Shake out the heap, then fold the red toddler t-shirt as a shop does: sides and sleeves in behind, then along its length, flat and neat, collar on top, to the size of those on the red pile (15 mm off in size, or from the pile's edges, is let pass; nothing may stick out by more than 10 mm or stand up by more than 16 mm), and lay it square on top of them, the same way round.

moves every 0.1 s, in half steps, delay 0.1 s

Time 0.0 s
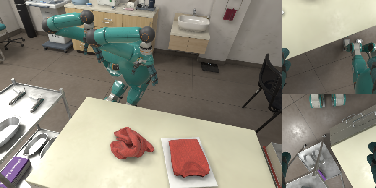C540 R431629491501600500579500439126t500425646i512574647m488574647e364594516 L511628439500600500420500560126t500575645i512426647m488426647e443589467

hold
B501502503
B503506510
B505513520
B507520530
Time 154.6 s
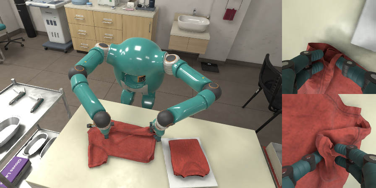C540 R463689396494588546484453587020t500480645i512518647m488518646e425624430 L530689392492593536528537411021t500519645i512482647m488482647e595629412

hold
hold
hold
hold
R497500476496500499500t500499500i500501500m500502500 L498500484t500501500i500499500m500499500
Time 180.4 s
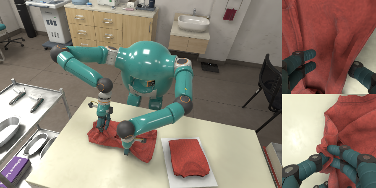C540 R461673383493594467527533590000t500493642i512505644m488506644e404603443 L498689372507594533479534408043t500531645i512470647m488470647e556634392

L528498490500502500500
L526500490
L524500491
L523498492
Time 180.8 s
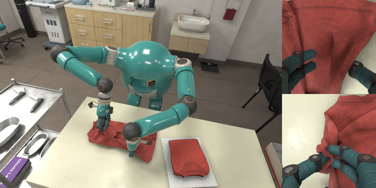C540 R461673383493594467527533590000t500493642i512505644m488506644e404603443 L504689369508594533479534408043t500531645i512470647m488470647e561634391

L515498494
hold
hold
hold
L509500495
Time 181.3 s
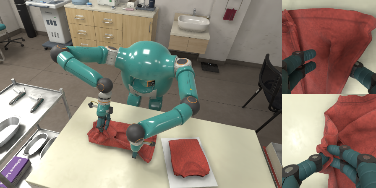C540 R461673383493594467527533590000t500493642i512505644m488506644e404603443 L507689368508594533478534409043t500531645i512470647m488470647e564634391

L519500493
L521502492
L521500492
L521500492
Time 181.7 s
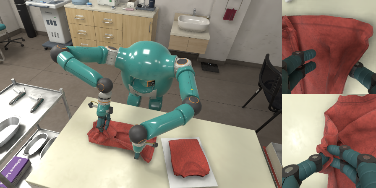C540 R461673383493594467527533590000t500493642i512505644m488506644e404603443 L510689367508594533479534408043t500531645i512470647m488470647e566634391

L521498492500498500500
L521498494
L521498494
L521498492
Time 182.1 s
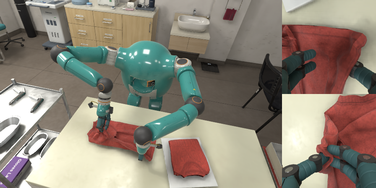C540 R461673383493594467527533590000t500493642i512505644m488506644e404603443 L515688365507594533479534408043t500531645i512470647m488470647e570634391

L519496493
L512498497
hold
hold
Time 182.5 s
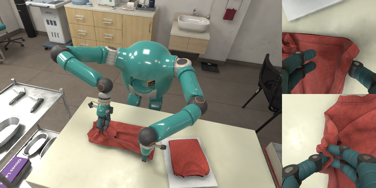C540 R461673383493594467527533590000t500493642i512505644m488506644e404603443 L519688364507594533479534408043t500531645i512470647m488470647e573633391

hold
L499500498496500501500t500498500i500502500m500502500
L499500498492500502500t500493499i500506499m500506499
L499500498492500502500t500498500i500502500m500502500
L499500498492500502500t500490497i500508498m500508498
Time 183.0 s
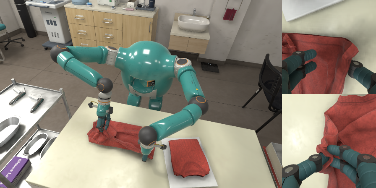C540 R461673383493594467527533590000t500493642i512505644m488506644e404603443 L519688364507595531479531407039t500528645i512472647m488472647e574633391

L501500496492500500500t500498500i500503500m500503500
L501500496490500501500t500495499i500504499m500504499
L499500496490500503500t500488497i500510498m500510498
L499500498492500502500t500498501i500503501m500504501
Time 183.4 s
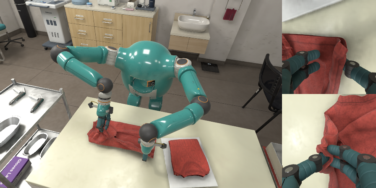C540 R461673383493594467527533590000t500493642i512505644m488506644e404603443 L519688363506597524479525406029t500523644i512477646m488477646e576632391

L499500498492500502500t500500502i500502501m500502501
L499500498490500503500t500500501i500501500m500501500
L499500498490500503500t500487496i500510497m500510497
L499500496490500503500t500496501i500503501m500504501
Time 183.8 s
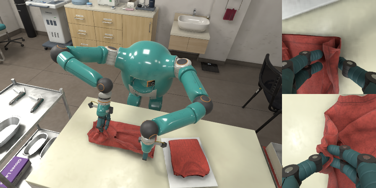C540 R461673383493594467527533590000t500493642i512505644m488506644e404603443 L518688362504598518478518404020t500519645i512482646m488482646e579632391

L499500496492500502500i500502502
L499500498492500502500t500500501i500500501m500501500
L499500498490500501500t500485493i500512495m500512495
L499500498492500500500t500475487i500519491m500519491
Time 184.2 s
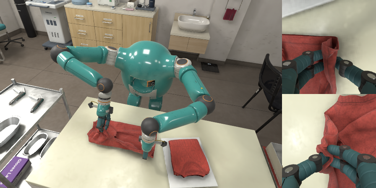C540 R461673383493594467527533590000t500493642i512505644m488506644e404603443 L518688362502599511478512403010t500513645i512486647m488487646e581632391

L499500498496500501500t500481490i500515493m500515493
Lt500487494i500510496m500511496
Lt500490495i500509497m500510497
Lt500488494i500511496m500512496
